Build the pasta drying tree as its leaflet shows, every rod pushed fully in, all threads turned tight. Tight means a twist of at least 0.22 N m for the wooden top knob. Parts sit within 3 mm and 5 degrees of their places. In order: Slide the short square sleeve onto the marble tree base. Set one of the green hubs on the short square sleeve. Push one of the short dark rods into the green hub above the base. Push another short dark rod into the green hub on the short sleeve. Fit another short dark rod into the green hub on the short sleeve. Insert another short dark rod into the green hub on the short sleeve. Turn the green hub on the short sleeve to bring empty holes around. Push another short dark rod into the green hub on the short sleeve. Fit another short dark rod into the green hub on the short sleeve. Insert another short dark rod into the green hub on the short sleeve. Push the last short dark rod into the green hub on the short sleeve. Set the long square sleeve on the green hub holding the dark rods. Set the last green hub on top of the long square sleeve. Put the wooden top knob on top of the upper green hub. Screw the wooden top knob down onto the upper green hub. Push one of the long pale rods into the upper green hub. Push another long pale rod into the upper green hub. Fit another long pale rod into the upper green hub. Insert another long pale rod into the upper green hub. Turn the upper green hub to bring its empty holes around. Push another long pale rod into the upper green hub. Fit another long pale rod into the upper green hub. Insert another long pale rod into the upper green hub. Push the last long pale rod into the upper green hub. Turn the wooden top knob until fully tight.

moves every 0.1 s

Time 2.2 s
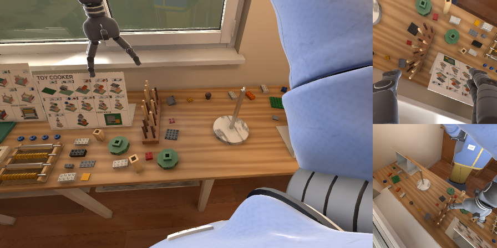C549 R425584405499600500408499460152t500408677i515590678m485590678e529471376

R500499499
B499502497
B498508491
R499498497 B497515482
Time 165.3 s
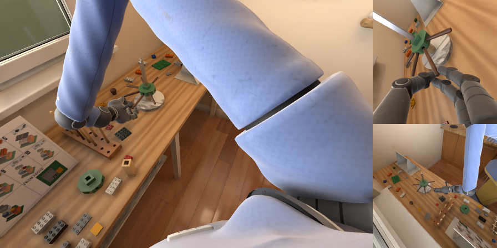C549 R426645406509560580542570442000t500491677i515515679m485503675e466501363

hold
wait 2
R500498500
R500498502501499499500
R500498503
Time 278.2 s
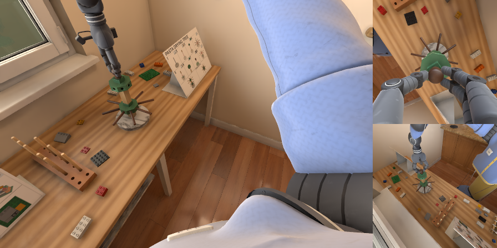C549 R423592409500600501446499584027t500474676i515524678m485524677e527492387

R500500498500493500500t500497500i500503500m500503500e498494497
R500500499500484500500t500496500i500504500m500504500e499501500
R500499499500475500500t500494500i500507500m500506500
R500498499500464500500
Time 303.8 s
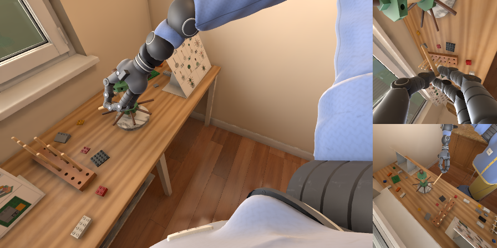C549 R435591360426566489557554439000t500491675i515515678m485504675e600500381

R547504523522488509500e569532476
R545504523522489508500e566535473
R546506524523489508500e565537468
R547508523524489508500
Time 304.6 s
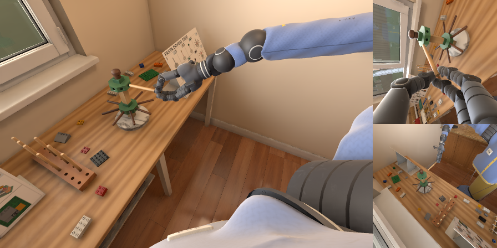C549 R472598381414550503551586503000t500491676i515515678m485504675e650530355

R499519515509497502500e502513501
R491515509504499500500e494513508
R491509503502500500500e494511507
R494504501e499510503
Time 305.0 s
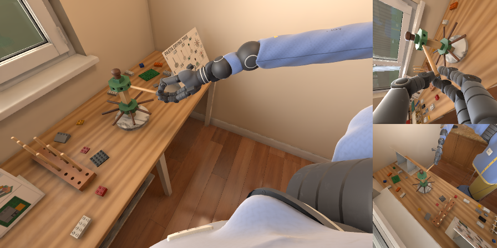C549 R471606387412548506548586516000t500491676i515515678m485504675e648534357

R497501500
hold
hold
hold
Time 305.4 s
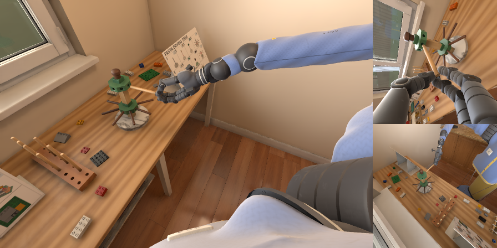C549 R471607387412548506548586516000t500491676i515515678m485504675e648536358

hold
hold
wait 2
R498499501500499501500
R497500503501498502500
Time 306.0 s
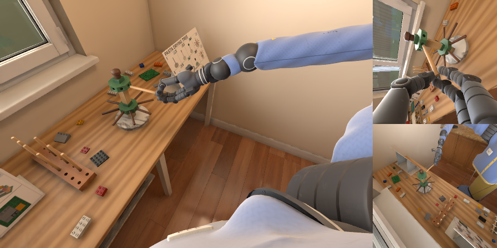C549 R471607388412547506547587516000t500491676i515515678m485504675e648536358

R496501503501498502500
R497502502501499502500
R497500502501499502500
R497499501
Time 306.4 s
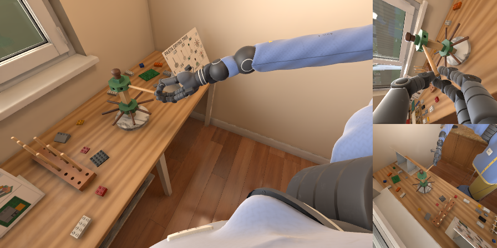C549 R469608389411545504545588518000t500491676i515515678m485504675e647537359

R497499500
R497498499
R497498499
R497499499
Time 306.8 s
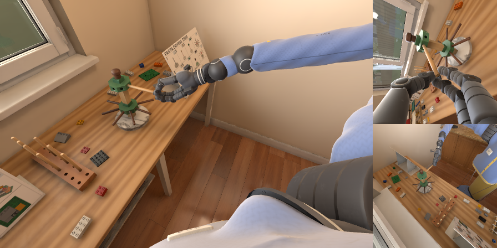C549 R468608390410544504544588518000t500491676i515515678m485504675e646537360

R497499500
R497498500
R497498500
R496499500
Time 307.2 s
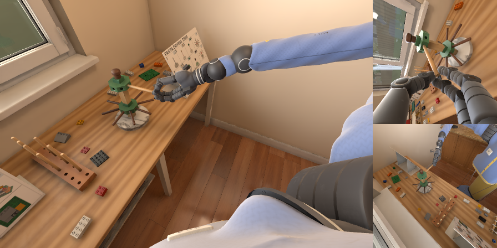C549 R467608390410544504544588518000t500491676i515515678m485504675e645536361

R495499500
R494499500t500510496i500483493
R494498500
R495498501
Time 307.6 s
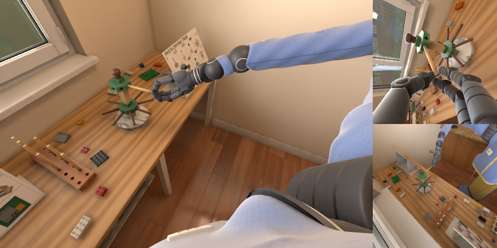C549 R465608391410544504544588518000t500491676i515515678m485504675e643536363

R495499501
R495499501
R495498501
R495498500
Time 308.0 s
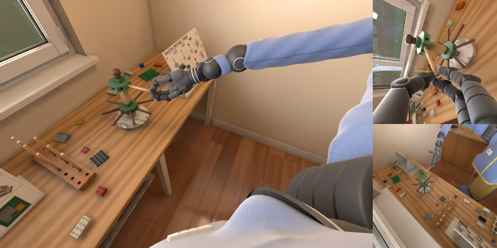C549 R463608392410544504544588518000t500491676i515515678m485503675e641536365

hold
R500498499
hold
hold
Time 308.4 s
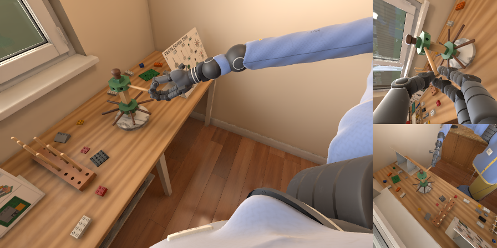C549 R463607392410544504544588518000t500491676i515515678m485503675e641536365

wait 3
R499499498t500506497i500490496m500498499
Rt500501500i500498500m500499500
Rt500499500i500501500m500501500
Rt500497500i500502500m500503500
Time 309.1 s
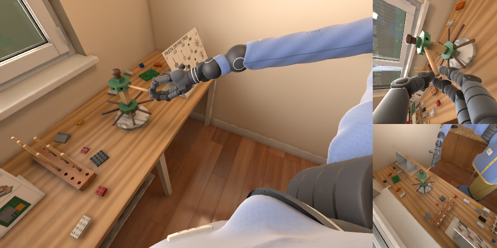C549 R463608392410544504544588518000t500490676i515517678m485504675e641536365

Rt500496500i500503499m500504500
Rt500492500i500505500m500509501
Rt500491500i500506500m500511502
Ri500503500m500510502
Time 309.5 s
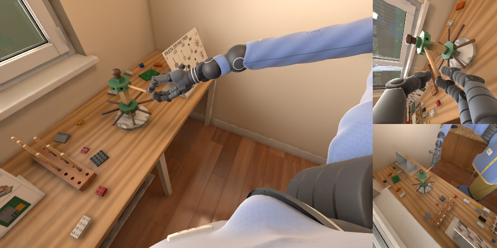C549 R463608392410544504544588518015t500481676i515522678m485514676e641536365

Rt500497500i500499500m500507502
Ri500497500
R501497498
R504493497m500501500
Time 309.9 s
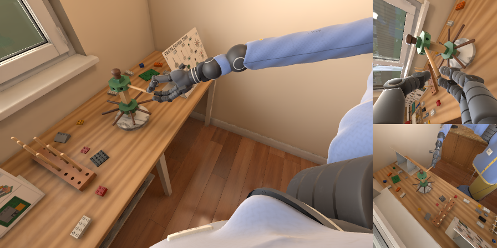C549 R463607392410544504544588518018t500479676i515520678m485518678e641536364

R509488495m500501500
R514484493
R517481492
R517479492
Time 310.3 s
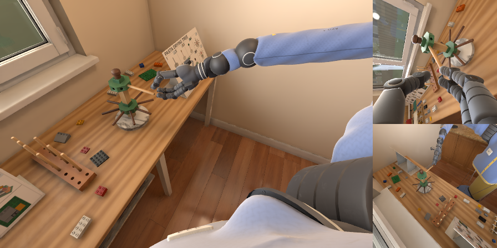C549 R470600389410544504544588518018t500479676i515520678m485519678e648536358

R514483493
R507491495
hold
hold
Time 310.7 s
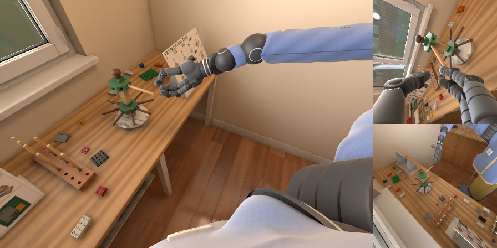C549 R473597388410544504544588518018t500479676i515520678m485519678e652536354

hold
R503493498
R507488496
R509483495
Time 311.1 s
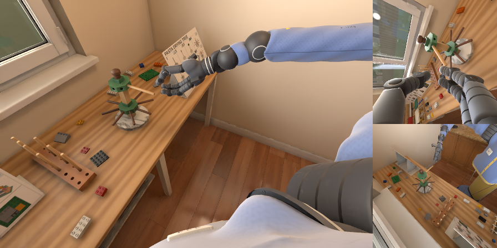C549 R474595387410544504544588518018t500479676i515520678m485519678e654537352

R508480495
R504481496
R501485498
R500491499e503496496
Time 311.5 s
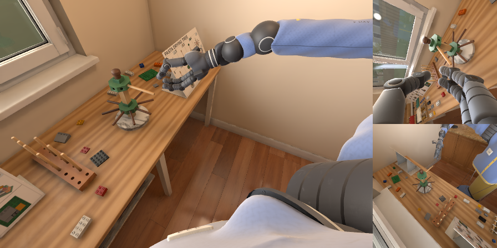C549 R477587387410544504544588518018t500479676i515520678m485519678e656536349

Re502497497
R499498498
hold
B499500500
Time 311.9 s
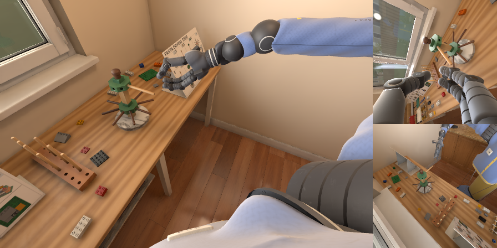C549 R477587387410544504544588518018t500479676i515520678m485519678e656535349

B493504500
B481510500
B468516500
B458521501
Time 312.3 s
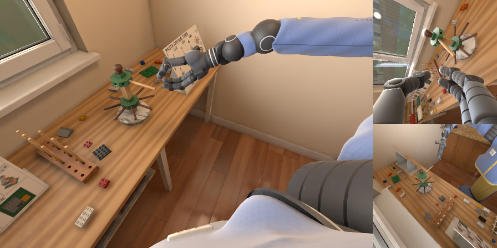C549 R477587385410544504544588518018t500479676i515520678m485519678e656535350

B451524500
B449526500
B452525500
B458521500
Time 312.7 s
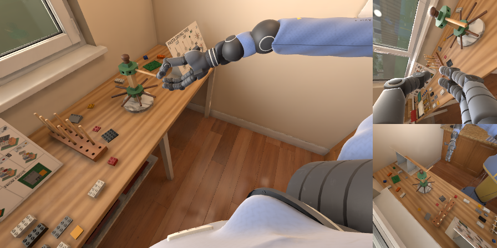C549 R477587387410544504544588519018t500479676i515520678m485519678e656535352

B467516500
B479510500
hold
hold
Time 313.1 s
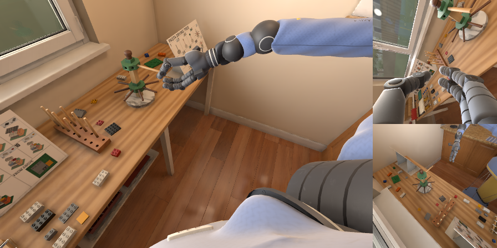C549 R477587387410544504544588518018t500479676i515520678m485519678e656535350

hold
hold
hold
hold
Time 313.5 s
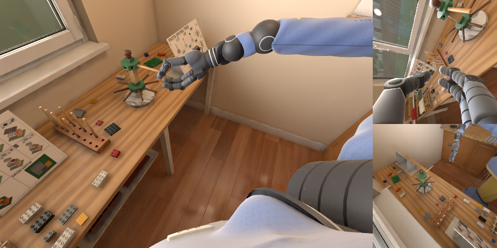C549 R477587386410544504544588518018t500479676i515520678m485519678e656535349

hold
hold
R498492499
R494486498498500499500
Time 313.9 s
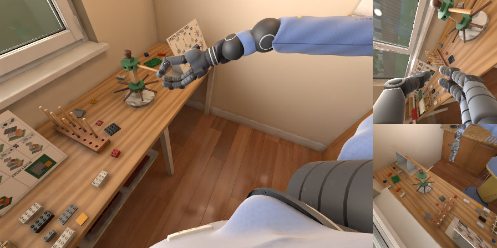C549 R476585386410544504544588518018t500479676i515520678m485519678e656535348

R481491496491501496500
R466501495485503494500
R455506495481504492500e454471541
R452507495480505490500e447470542
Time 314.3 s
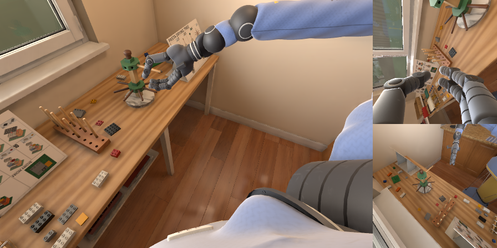C549 R461586385415553496553585495018t500479676i515520678m485519678e642525362

R452506493480505490500e443472539
R452507493480506489500
R452507493480507488500
R450507494481508488500
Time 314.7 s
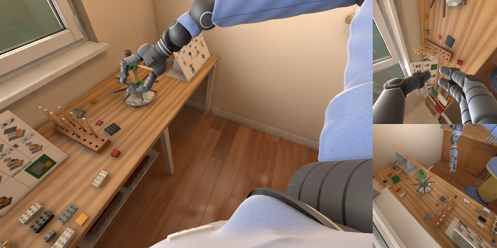C549 R440590382424564484564568465018t500479676i515520678m485519678e615513379

R449507494481508487500e433485528
R448507493481509486500e429485524
R446507493481509485500e427488521
R446508493482510485500e426493517
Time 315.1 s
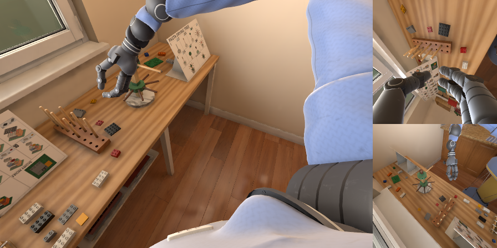C549 R418594379437572473570539440018t500479676i515520678m485519678e583507390

R446508493483511484500e426498514
R447508493484511483500e425506512
R446508493485511483500
R446509493485511483500e423514504
